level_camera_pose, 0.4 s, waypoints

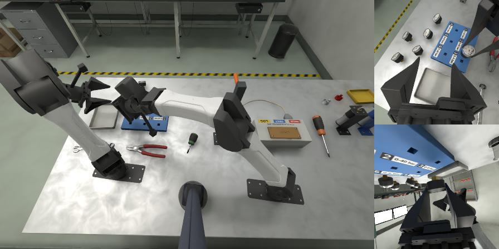R -245 553 408, -67 61 42, -54 -2 -84, 39. L -340 500 482, 70 65 29, 25 16 -95, 75. Camera 632, 0 84 54, 100 0 0
R439638352433561542446498416039 L415625370570565529525516405075

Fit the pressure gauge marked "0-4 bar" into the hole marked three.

R437641352435565540457512410029
